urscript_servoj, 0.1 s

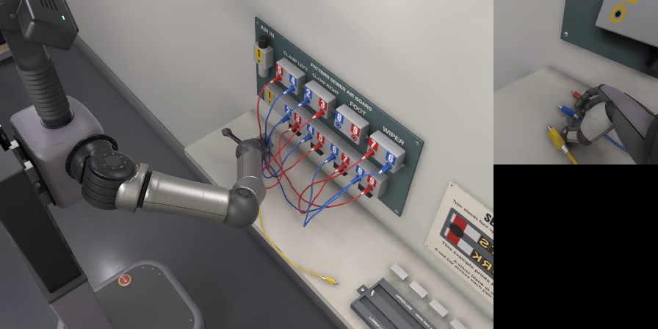R joints 65 42 82 91 39 24 -94, 541 -20 3, -3 53 -85, 100 4 0, 13, tips 14 22 90, 15 57 91, 6 37 61, -9 34 55. Torso joints 775. Base. Camera -102 -914 1269, 36 52 -77, 80 -60 -4
servoj([1.1385, 0.7411, 1.4385, 1.5954, 0.6753, 0.4223, -1.6345])
rq_move(215)
set_thumb([0.014, 0.022, 0.090])
set_index([0.015, 0.057, 0.091])
set_middle([0.006, 0.037, 0.061])
set_ring([-0.009, 0.034, 0.055])
set_torso([0.775])
set_base([0.000, 0.000, 0.0000])

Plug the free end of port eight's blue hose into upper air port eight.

servoj([1.1974, 0.7880, 1.4097, 1.6412, 0.7383, 0.4237, -1.6646])
set_thumb([0.014, 0.021, 0.090])
set_middle([0.005, 0.036, 0.063])
set_base([0.000, 0.000, 0.0005])
